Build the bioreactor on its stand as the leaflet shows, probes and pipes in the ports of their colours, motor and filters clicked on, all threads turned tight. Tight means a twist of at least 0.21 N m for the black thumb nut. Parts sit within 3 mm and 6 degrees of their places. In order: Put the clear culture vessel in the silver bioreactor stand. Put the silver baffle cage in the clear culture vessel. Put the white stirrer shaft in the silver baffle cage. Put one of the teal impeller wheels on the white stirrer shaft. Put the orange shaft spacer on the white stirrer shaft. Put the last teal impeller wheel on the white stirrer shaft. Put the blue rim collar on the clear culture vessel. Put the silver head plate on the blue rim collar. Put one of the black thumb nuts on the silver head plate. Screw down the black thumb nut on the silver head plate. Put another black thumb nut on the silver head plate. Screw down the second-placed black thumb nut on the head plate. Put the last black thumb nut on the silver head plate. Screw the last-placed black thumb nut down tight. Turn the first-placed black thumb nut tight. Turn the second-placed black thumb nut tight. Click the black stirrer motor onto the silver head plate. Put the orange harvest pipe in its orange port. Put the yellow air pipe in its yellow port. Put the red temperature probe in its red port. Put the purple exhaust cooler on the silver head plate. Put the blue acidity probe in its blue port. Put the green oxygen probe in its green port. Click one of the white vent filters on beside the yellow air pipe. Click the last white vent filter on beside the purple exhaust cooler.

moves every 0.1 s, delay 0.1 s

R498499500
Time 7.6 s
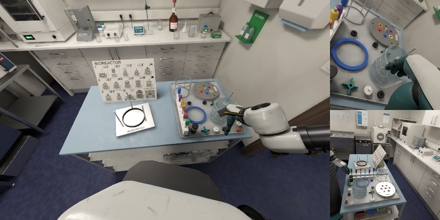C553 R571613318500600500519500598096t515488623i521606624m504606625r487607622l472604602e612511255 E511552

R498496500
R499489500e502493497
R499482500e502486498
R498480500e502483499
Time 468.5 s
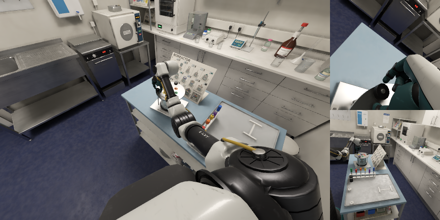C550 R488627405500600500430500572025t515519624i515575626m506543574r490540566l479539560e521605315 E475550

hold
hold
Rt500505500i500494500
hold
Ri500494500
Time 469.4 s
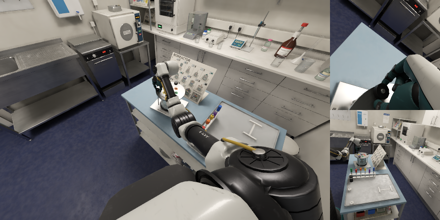C550 R488627405500600500430500572015t515525624i515568626m506543574r490540566l479539560e521604315 E475550

Rt500499500i500497499
Rt501513496i502482495m500500498r500500498l500501498
Rt503526491i505469489m500500497r500500497l500500497
Rt504535485i507462482m500500497r500500497l501500497
Rm500500497r500500497l501500497
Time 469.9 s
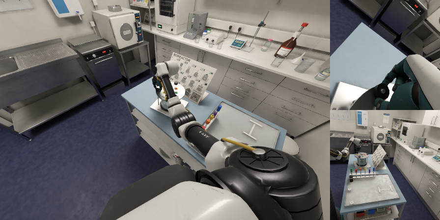C550 R488627405500600500430500572012t515528624i515566625m507543572r490540564l479539558e521605315 E475550

Rm500500497r500500497
Ri506464483m500500497r500500497l500500498
Rt505534485m500500497r500500497l500500498
hold
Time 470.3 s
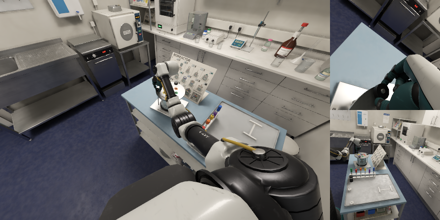C550 R488627405500600500430500572011t515529624i516565625m507544569r490540561l479539555e521605315 E475550

R500498498500505500500m500500497r500501497l500501498
R500498498500512500500
R500498498500518500500m500500497l500501498
R499498498500520500500
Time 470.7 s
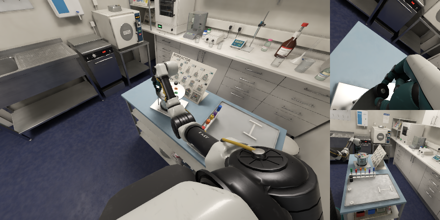C550 R488627405500600500436500577011t515529624i516566625m507544565r490540558l479540553e521606314 E475550

R499498498500520500500i507463482m500501498r500501499l500501499
R499498498500520500500
R499498498500520499500
R499498498500520499500r499502499
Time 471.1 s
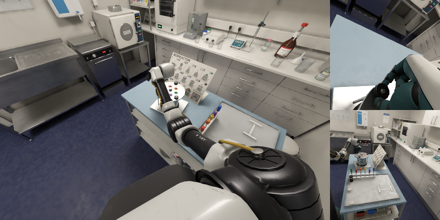C550 R488627405500600500459500591011t515529624i515566625m507544563r490541556l478541551e516607311 E475550

R499498498500520499500
R500498498500520500500
R499498498500519500500
R499498499500519500500
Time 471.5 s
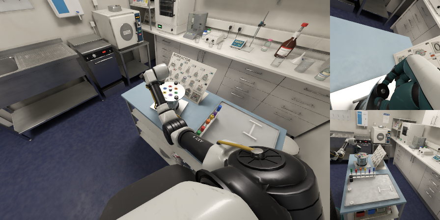C550 R488627405500600500486500599011t515529624i515566625m507545563r490543556l478541551e511607309 E475550

R499498499500520499500
R499498499500520499500
R499498499501520500500
R499498499501520500500
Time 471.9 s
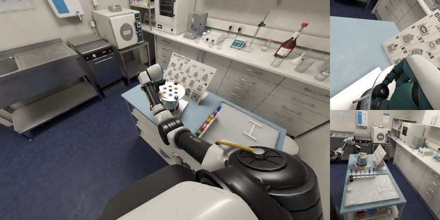C550 R488627405500600500514500599011t515529624i515565625m507545563r490543556l478541551e507605308 E475550

R500497499500520500500
R499497499500520500500
R499498499500520500500
R499498499500520499500
